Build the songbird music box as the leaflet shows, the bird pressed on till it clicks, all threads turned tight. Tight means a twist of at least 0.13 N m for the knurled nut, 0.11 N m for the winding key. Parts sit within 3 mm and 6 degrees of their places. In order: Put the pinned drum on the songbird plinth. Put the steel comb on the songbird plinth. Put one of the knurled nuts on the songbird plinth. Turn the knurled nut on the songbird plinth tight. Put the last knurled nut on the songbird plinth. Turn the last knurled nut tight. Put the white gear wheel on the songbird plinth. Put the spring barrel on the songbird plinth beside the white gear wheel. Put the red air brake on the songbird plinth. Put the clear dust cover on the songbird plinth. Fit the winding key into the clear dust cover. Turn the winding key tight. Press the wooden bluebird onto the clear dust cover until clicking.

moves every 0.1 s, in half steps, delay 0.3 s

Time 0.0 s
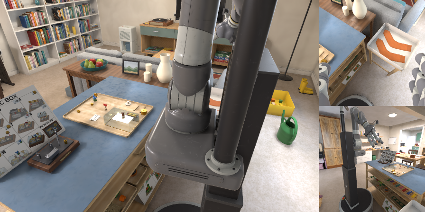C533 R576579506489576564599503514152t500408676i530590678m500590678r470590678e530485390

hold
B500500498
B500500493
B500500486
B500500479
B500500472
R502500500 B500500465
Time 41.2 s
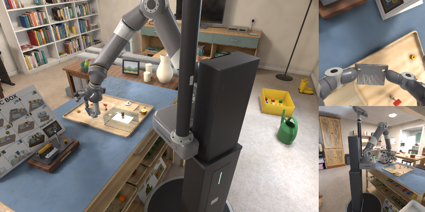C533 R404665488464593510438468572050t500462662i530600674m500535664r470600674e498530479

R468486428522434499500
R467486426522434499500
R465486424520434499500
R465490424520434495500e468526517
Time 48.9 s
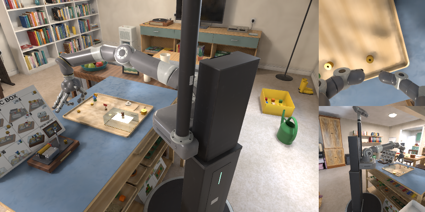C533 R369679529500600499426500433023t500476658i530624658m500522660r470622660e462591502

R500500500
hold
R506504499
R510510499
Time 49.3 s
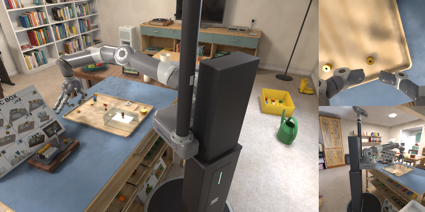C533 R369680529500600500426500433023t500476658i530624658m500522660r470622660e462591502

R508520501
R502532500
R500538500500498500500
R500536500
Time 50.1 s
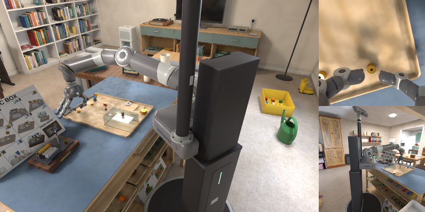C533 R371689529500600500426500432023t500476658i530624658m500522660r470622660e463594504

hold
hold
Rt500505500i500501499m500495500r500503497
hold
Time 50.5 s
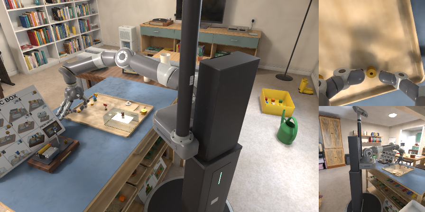C533 R371691529500600500426500432023t500476658i530624658m500522660r470622660e462596504

Rt500505500m500495500
Rt500504500m500495500
Rt500503500m500495500
Rt500503500m500495500
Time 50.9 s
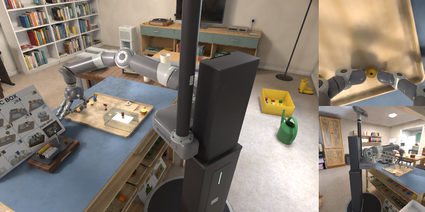C533 R371691529500600500426500432016t500479658i530623658m500518660r470621660e462596504

Rt500499499m500499499
Rt500501498i500500499m500496497r500502498
Rt500502498i500497502m500495497r500499500
R502494500t500504498i500495504m500495498r500497502
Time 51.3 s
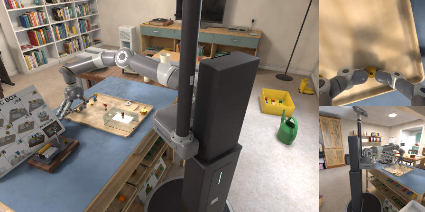C533 R371691529500600500426500432011t500481659i530623659m500515661r470621660e462596504

R502486500i500496503m500494498r500496503
R500478502t500505498i500497502m500493497r500497502
R500474500t500505497i500497502m500492496r500498501
R500468500t500506497i500498501r500499501
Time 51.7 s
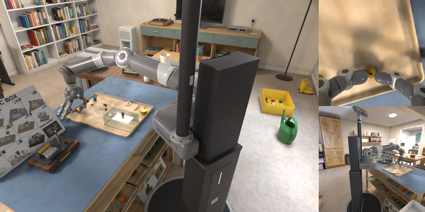C533 R371691529500600500426500432010t500481658i530615665m500514660r470615665e462595504

R500464500i500499500r500499500e506486503
R500464500
R500474500
R502488500
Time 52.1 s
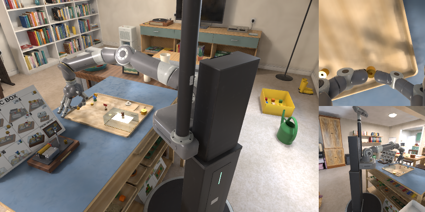C533 R371684529500600500426500432010t500481658i530606671m500514660r470607671e463592504

hold
hold
hold
R509476481503488504500
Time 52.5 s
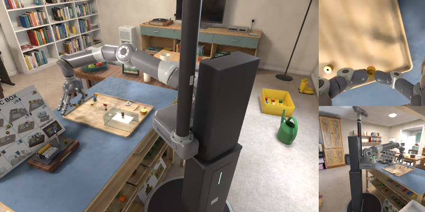C533 R371680529500600500426500432010t500481658i530603674m500514660r470602674e464590504

R521456463505476509500i500505497r500505497
R528454454508474515500
R528474454508474517500
R526484452508474517500
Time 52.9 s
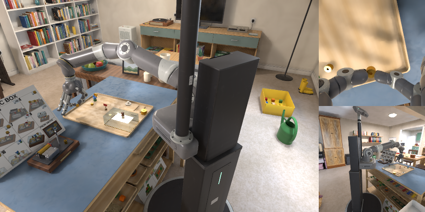C533 R372677527498600501431500428010t500481658i530603674m500514660r470602674e466586505

R528484452509474519500
R530484443513468520500
R535486433517462522500e555432492
R538486422519456524500e552434483
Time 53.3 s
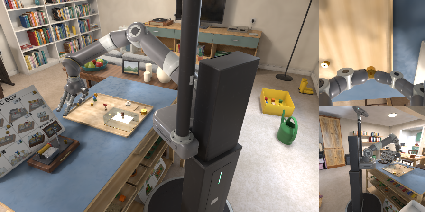C533 R377671517484598507447497415010t500481658i530607671m500514660r470606671e478566508

R540486408519444518500e540438470
R538488396519436507500e525450464
R527490391520434499500e512468468
R519492390522432495500e501484476
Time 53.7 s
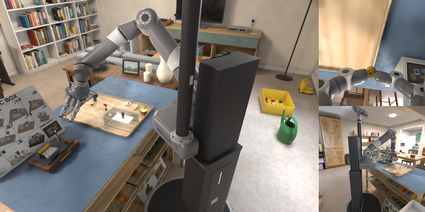C533 R385668501465593512476503403010t500481658i530607671m500514660r470606671e490551506

R511492391521432493500
R501490391519432493500
R491490388518432496500
R483492389517434494500
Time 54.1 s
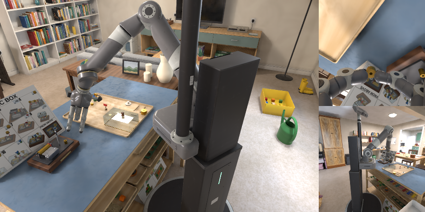C533 R390665477460591507527519406010t500481658i530607671m500514660r470606671e493543498

R474494397516440486500e444548502
R467496406513444478500e429576512
R464500412510448470500e414588494
R462502412509450466500e407580454
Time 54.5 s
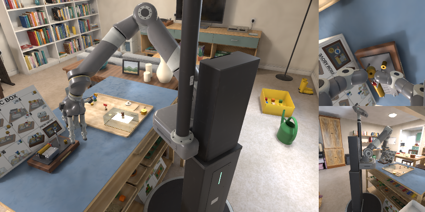C533 R388663453463593501570529435010t500481658i530607671m500514660r470606671e487544494

R459508411509454466500e408570418
R460520413508456471500e416570401
R467530426505462477500
R480540456503476490500
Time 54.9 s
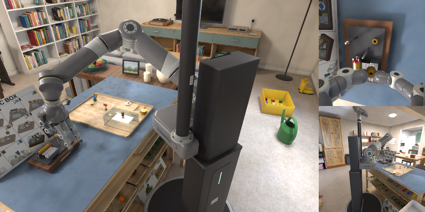C533 R380664433486599498594513469010t500481658i530607671m500514660r470606671e470561491

R492538483502488498500
R497520496
R498504498500498502500
R500498500
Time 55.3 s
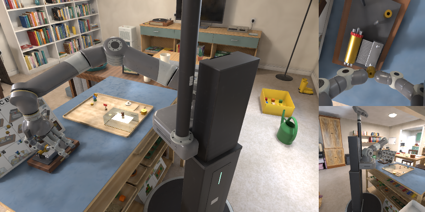C533 R375671420501600500600499493010t500481658i530607671m500514660r470606671e455575472

hold
hold
R500502500
R502506500500500502500
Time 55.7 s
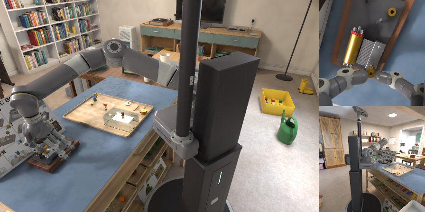C533 R375673419500600500600500494010t500481658i530607671m500514660r470606671e454577471

R502508500
R500506500
R500508500
R500510500
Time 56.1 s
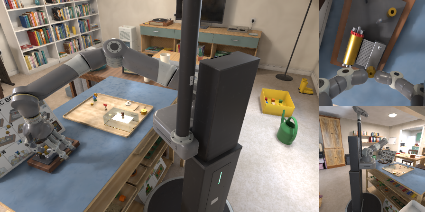C533 R375674419500600500600500494010t500481658i530607671m500514660r470606671e454577472

hold
hold
hold
R500504502t500508496i500501499m500488494r500502498
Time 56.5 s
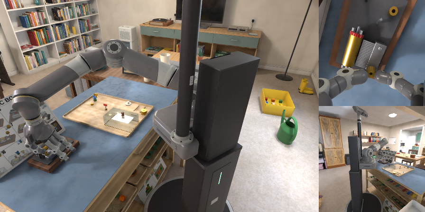C533 R375676419499600500600501494010t500481658i530607671m500514660r470606671e454578472

R500506500t500509495m500486492r500502499
hold
R500502502500510500500
R502502500500546500500e503478479
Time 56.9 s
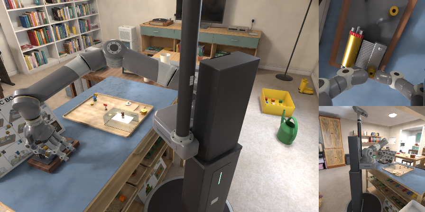C533 R375676419499600500600501494010t500481658i530607671m500515660r470606672e454578472

R502502500500584500500e508456453
R502502500500604498500e513448434
R502502500500608498500e514450423
R502502500500608500500e515456421
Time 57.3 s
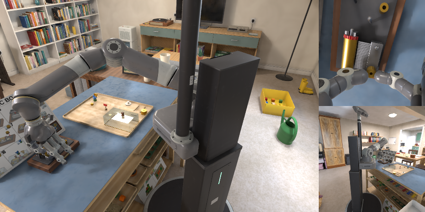C533 R375676419499600500596501471010t500481658i530604673m500514660r470606671e454576470

R500502502500606502500e515468431
R500502502500604500500
R500502502500604500500
R500502502500606500500
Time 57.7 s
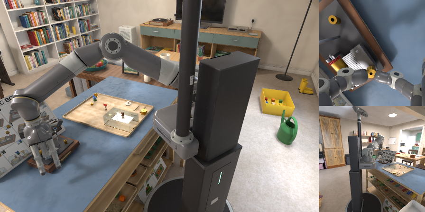C533 R374676419500600500545500411010t500481658i530604673m500514660r470606671e457566455

R500502502500604500500
R500502502500606500500
R500502502500608500500
R500502502500608500500
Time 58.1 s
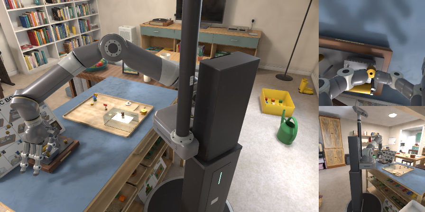C533 R374676419500600500467500406010t500481658i530604673m500515660r470606671e459563447

R502502502500608500500
R502500502500608500500
R502500502500608500500
R502502502500610500500
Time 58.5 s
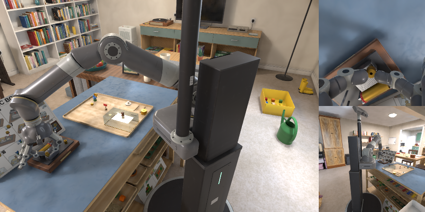C533 R374676419500600500408500460010t500481658i530604673m500515660r470606671e460562441

R502502502500610500500e509498462
R502500502500608500500
R502500502502608500500
R502500502502580500500t500504498i500502499m500493497r500501500
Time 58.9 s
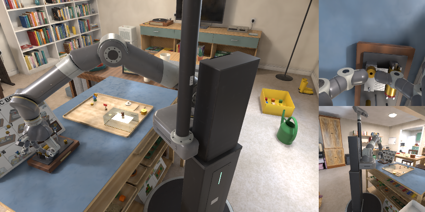C533 R374676419500600500409500541010t500482658i530604673m500515660r470606671e461562435

R502500502500536502500t500499500i500501500m500500501
R502504502t500498500m500502500
R500506502500498500500t500497500m500503500r500501500
R500506500502468500500t500496500i500499501m500505500r500498502
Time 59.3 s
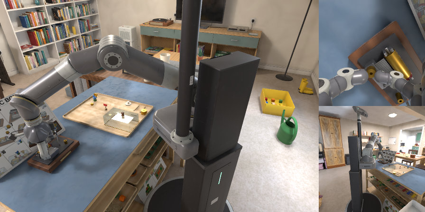C533 R374676420500600500454500589010t500481658i530604673m500515660r470606671e462562428

R498504500502424500500t500496500i500501499m500505500r500501499
R500500500500398500500t500496500r500501499
R500500500500392500500t500498500i500503499
R500500498500392500500t500501500i500507496r500506496
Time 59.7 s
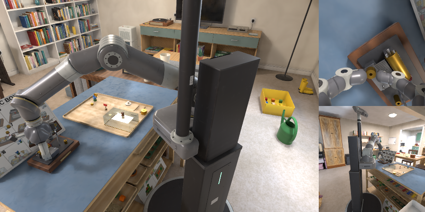C533 R374677420500600500440499580016t500478658i530604673m500518660r470606671e462562428

R500500498500392498500i500512491r500511492
R500498500500392498500i500508494r500513490
R500498500500392500500i500513490r500511491
R500498500500392500500i500513490r500508494
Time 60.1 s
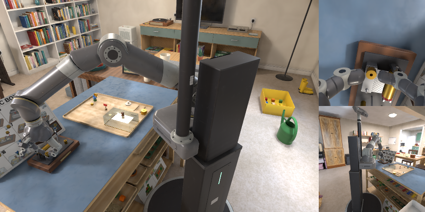C533 R374677419499600500400499510021t500476658i530609670m500520660r470610669e461562435

R502500500500392500500
R502500500500394500500i500505495r500503498
R500500500500396500500i500503497
R500500500500398500500
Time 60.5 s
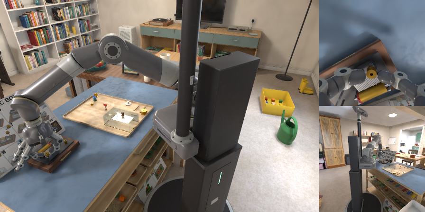C533 R374677419500600500426500433020t500478658i530620661m500520660r470623658e459563442

R500500500500398500500
R502500500502398500500
R502500500502398500500
R502500500500398500500
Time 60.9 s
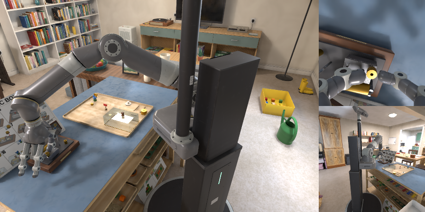C533 R374677419500600500497500400020t500478658i530624658m500520660r470624657e458564448

R502500502500398500500
R502500502500396500500e493518537
R502500500500394498500e486536560
R498500502500408500500t500505500m500494500e487542564
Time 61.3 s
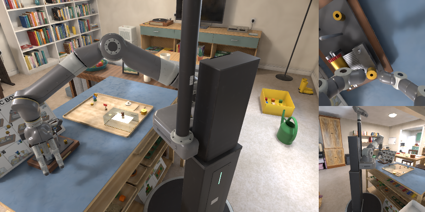C533 R374677419500600500569500428020t500478658i530624657m500520660r470624657e457565453

R496498503500448500500
R502500498500484500500
Rt500499500m500498499
Rt500501498i500498502m500494496r500497502
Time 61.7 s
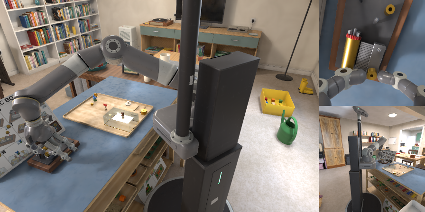C533 R374677420500600500600500491016t500479658i530624657m500518661r470624657e455571464

Ri500494505r500494505
R500500500500500500500t500503498i500493506m500494497r500493506
Ri500493505
Ri500495504r500495504
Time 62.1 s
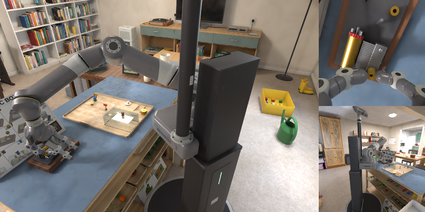C533 R375677420500600500600500494013t500480658i530624658m500516660r470623658e455572465

R500500500500512500500i500496503m500496499r500496503
R500500500500550500500
R500500500500584500500
R500502498500598500500e501496492
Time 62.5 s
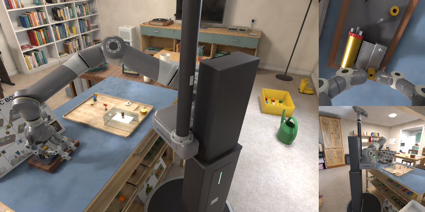C533 R375677420500600500600500493012t500481657i530616664m500516660r470616664e455572465

R498502498500600500500i500499501r500499501
R498502500500598500500
R498502500500598500500
R498502500498598500500
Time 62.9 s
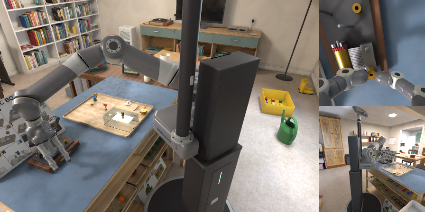C533 R375677419500600500577500436011t500481657i530614665m500515660r470615665e455571463

R498502500498598500500r500500499
R498502500500598500500
R498502500500598500500r500499500
R498502502500600500500
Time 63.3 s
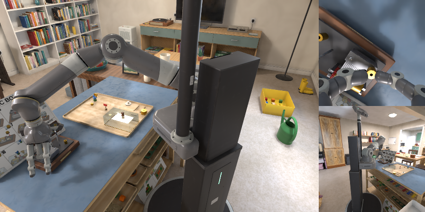C533 R374677419500600500512500401011t500481657i530614666m500515660r470614666e456569460

R498502502500600500500
R498502502500598500500e502496488
R498502502500598500500
R499502504500598500500
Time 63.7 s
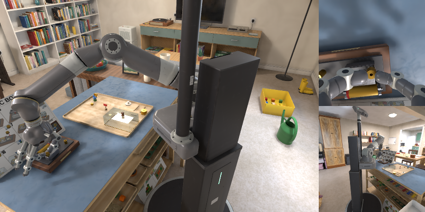C533 R374677419500600500440500420011t500481657i530613666m500515660r470613666e457567456

R499502504500598500500
R501502504500598500500
R501502504500598500500
R501502504500598500500
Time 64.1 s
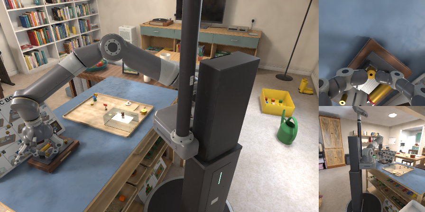C533 R374677419500600500401500484011t500481657i530613666m500515660r470613666e457565452

R501502504500598500500
R503502504500598502500
R502502502500588502500t500502500m500498499
R502502502500550500500t500501500m500499500
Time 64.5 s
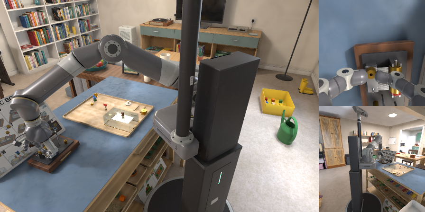C533 R374677419500600500417500556011t500481657i530613666m500515660r470613666e458564447

R500502502500514500500t500499500m500501500
Rt500497500m500503500
R500502502500484500500t500497500m500504500
R500502500500444500500
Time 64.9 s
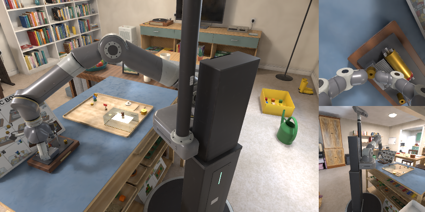C533 R374677420500600500455500589011t500481657i530613666m500515660r470613666e459562443

R500500500500410500500t500498500
R500500500500398500500t500499500i500501499m500501500r500501499
R500500498500398500500i500502499m500501500r500502499
R500500498502398500500t500501500i500506496r500506496
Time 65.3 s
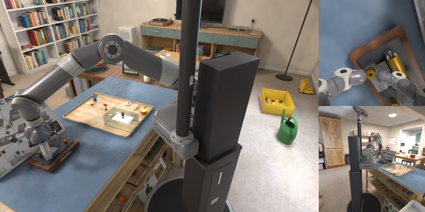C533 R374677420499600500432500573017t500478657i530613666m500518660r470613666e459563444

R502498500502398500500i500507494r500508494
R502498500500396500500i500506494r500508494e494510529
R500500500500396498500t500500501i500505496r500506495
R500502500500396498500r500504497
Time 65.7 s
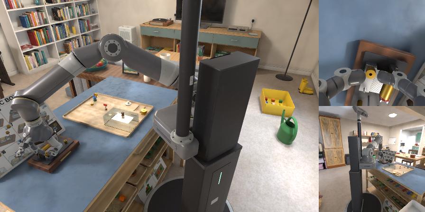C533 R374677420499600500400499503018t500478657i530618663m500519660r470616664e458564449

R502500498500398500500r500502498e494512527
R502500500500400500500i500505496m500501500
R500500502500400500500i500504496
R500500498500402500500i500503497r500503497
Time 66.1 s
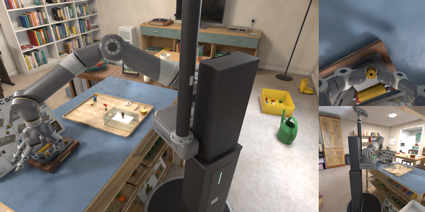C533 R374677419500600500428500430018t500478658i530620661m500519660r470624658e457567455

R502498500500402500500r500503497
R502500502500402500500
R502500500500402500500
R502500500502402500500
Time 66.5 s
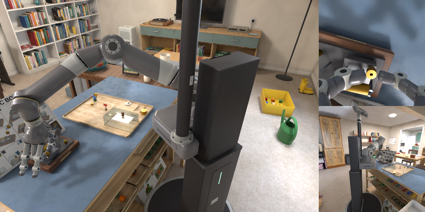C533 R374677419500600500497500400019t500478658i530624657m500520660r470621660e456569459

R500500500502402502500r500503497e496512517
R500500500500402500500
R502500502500402498500e493530535
R500500500500402500500t500503500m500498500r500505495e491544550
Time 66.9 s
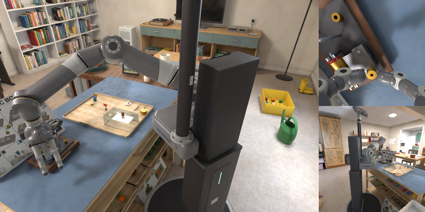C533 R374677419500600500566500425019t500478658i530625657m500520660r470620661e455570462

R500500502500432500500t500505500m500495500e493536537
R500500502500472500500
Rt500504500m500495500
R500500500500506500500t500500499m500499499
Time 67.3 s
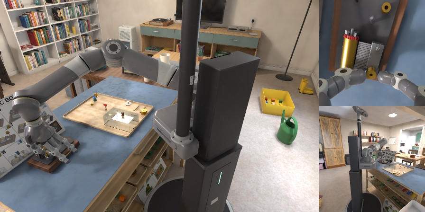C533 R375677420500600500599500489018t500479658i530625657m500520660r470619662e454577470

R502500498500538500500t500502498i500497503m500496498r500503497e503480479
R502502498500578500500i500494505r500502499e510456454
R502500498500602500500t500503498i500493506m500495498r500501499e513446436
R500500500500608500500t500503499i500496504m500496499r500501499e516448427
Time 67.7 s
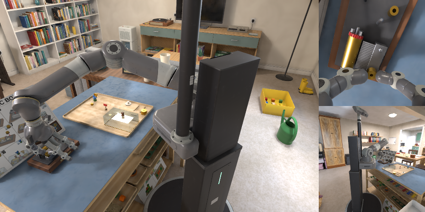C533 R374677420500600500599500489013t500481658i530625657m500517660r470619662e453579472

R500500500500606500500i500495504r500499501e514458427
R498500500500604500500i500497502r500496503
R498500500500604500500i500499500r500497503
R498500502500602500500r500499501
